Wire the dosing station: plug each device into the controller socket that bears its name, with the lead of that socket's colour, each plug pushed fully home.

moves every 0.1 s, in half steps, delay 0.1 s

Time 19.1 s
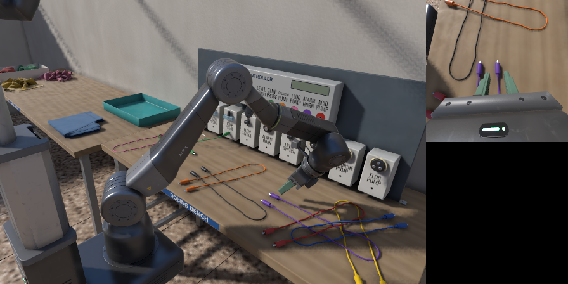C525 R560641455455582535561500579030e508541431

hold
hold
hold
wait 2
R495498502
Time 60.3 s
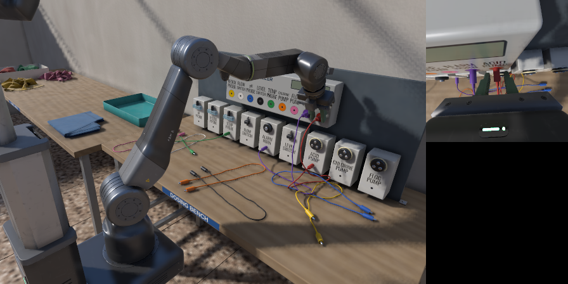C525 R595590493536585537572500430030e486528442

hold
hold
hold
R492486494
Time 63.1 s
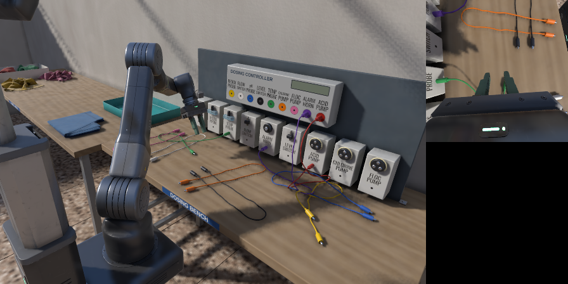C525 R484628543531587462424499435030e444537483

R442554534499536497500
R465542516501524498500
R484530502501512498500
R495516496500504500500
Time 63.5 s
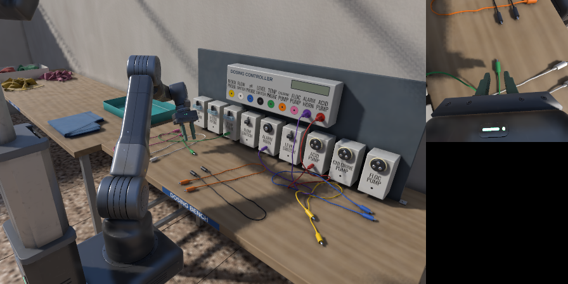C525 R473639550524586454411500454030e440548495

hold
hold
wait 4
R502498496
hold
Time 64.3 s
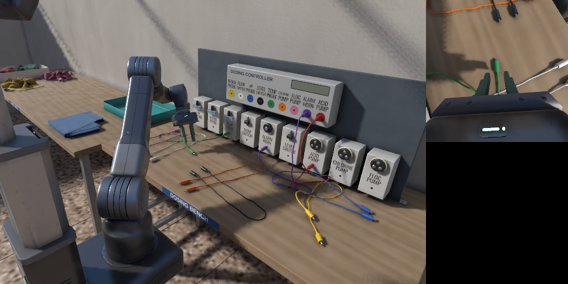C525 R473641549523586454411500455030e440549496

R502498496
hold
hold
R503508493
R506518485500496500500
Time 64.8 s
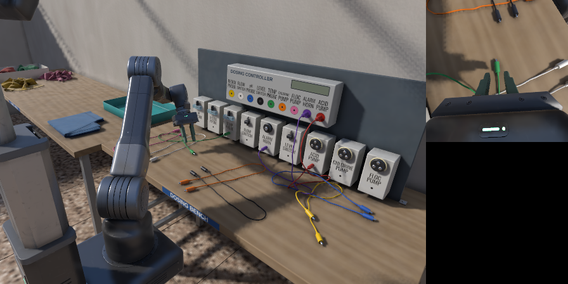C525 R473641549523586454411500455030e440549496

R509532478
R513542475500496500500
R512538477
R508526482
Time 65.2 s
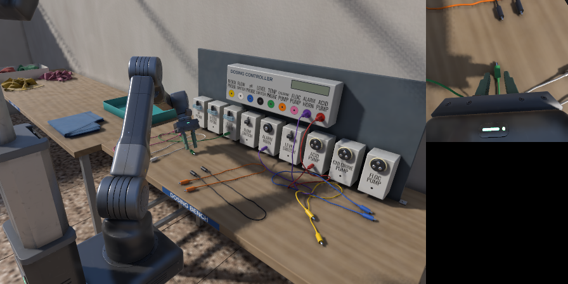C525 R476649545524586454412500453030e441549496

hold
R502502496
R501498498500500500470
hold
hold
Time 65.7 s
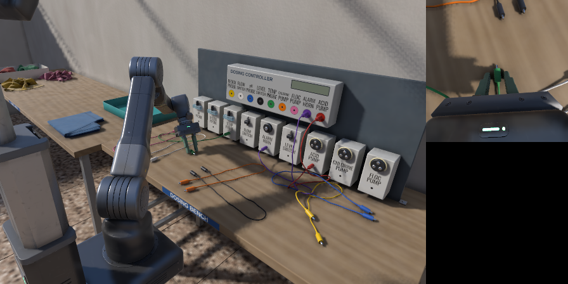C525 R476651543524586454412500453030e442550496

hold
hold
hold
hold
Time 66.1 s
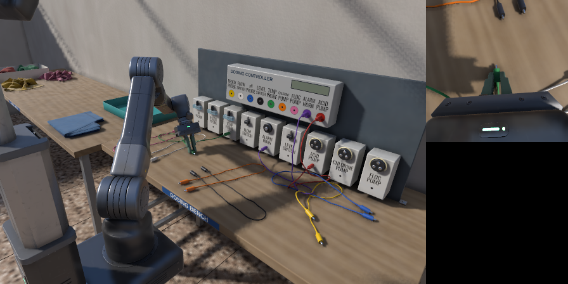C525 R477651543524586454412500453013e442550496

hold
R499486497
R503470497502496501500
R519450491504484502500
R538436483503470503500
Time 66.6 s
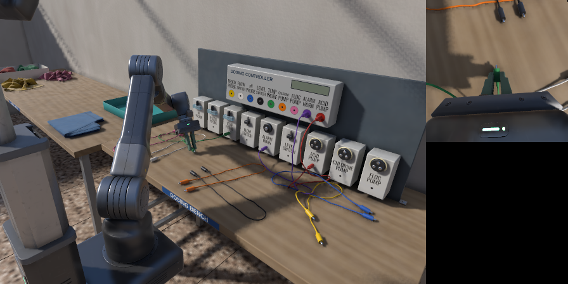C525 R477647543525586456413500450013e442548495

R559428473502452505500
R576426465501438507500
R584422462503432508500
R586420462504432506500
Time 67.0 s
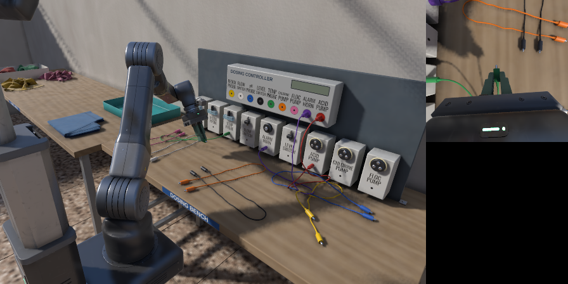C525 R491632537536588469439497421013e444536482

R586420461503430503500
R586422461503430503500
R585424458504430502500
R585424458504430500500
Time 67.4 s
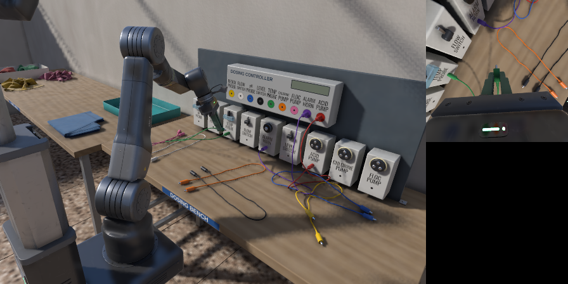C525 R512613528543590496493499400013e449522456

R588424461505432498500
R590428467506432496500
R594432477505432493500
R596438489502436490500
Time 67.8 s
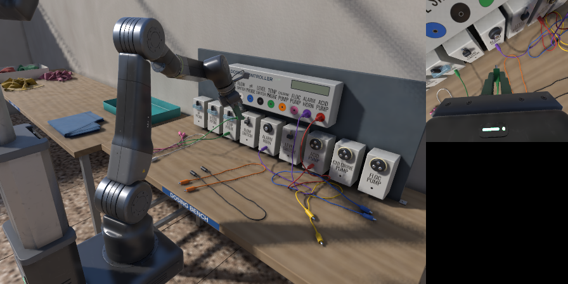C525 R529599522541589519538503407013e451518444

R589452501502444490500
R575466508501456492500
R553478514501474494500
R531490515499488497500
